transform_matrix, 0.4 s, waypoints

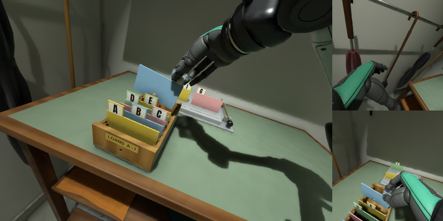R 523 -241 185, 43 28 -86, 72 -68 15, 0, tips 15 39 124, 21 53 126, 4 53 124, -13 49 122, -28 50 109. L 365 320 294, 51 -58 -63, -75 -67 1, 96, tips 15 12 123, 21 -106 124, 4 -106 125, -13 -107 122, -28 -104 102. Base. Head -33 9. Camera 283 -51 257, 68 -54 -50, -49 -84 24
right matrix: 0.540 0.723 0.431 0.523 0.683 -0.676 0.277 -0.241 0.491 0.145 -0.859 0.185; gripper: 0.000; thumb: 0.015 0.039 0.124; index: 0.021 0.053 0.126; middle: 0.004 0.053 0.124; ring: -0.013 0.049 0.122; little: -0.028 0.050 0.109
left matrix: 0.430 -0.746 0.508 0.365 -0.466 -0.666 -0.583 0.320 0.773 0.014 -0.634 0.294; gripper: 0.096; thumb: 0.015 0.012 0.123; index: 0.021 -0.106 0.124; middle: 0.004 -0.106 0.125; ring: -0.013 -0.107 0.122; little: -0.028 -0.104 0.102
base: 0.000 0.000 0.000
head: -0.575 0.149

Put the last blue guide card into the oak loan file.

right matrix: 0.550 0.726 0.412 0.522 0.672 -0.678 0.298 -0.246 0.496 0.113 -0.861 0.154; thumb: 0.014 0.046 0.122; index: 0.021 0.048 0.125; ring: -0.012 0.046 0.121
head: -0.573 0.149
